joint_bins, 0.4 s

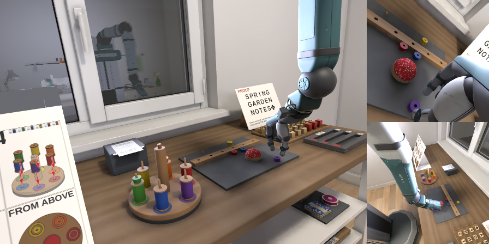R joints 12 81 102 -40 0, 525 -86 48, 0 0 -100, 98 -21 0, 16, tips 15 25 124, 15 68 126, 6 44 74. Torso joints 863. Base. Camera 97 427 323, 87 -42 -26, -45 -89 -9

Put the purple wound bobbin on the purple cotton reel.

128 129 127 128 128 41 128 128 128 128 128 128 128 128 128 128 128 128 128
